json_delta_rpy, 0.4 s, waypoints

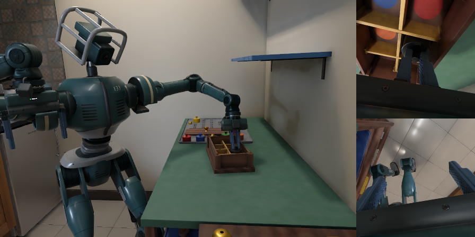R 372 -272 270, 0 0 -100, 0 -100 0, 110. L 405 469 73, 30 -22 -93, 59 81 0, 14. Base. Camera 1082 -348 443, -78 58 -22, 61 79 -5

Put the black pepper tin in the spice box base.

{"right": {"position": {"x": -0.1, "y": 0.0, "z": 0.0}}, "left": {"position": {"x": -0.1, "y": 0.4, "z": -7.6}, "grip": 0.09}}
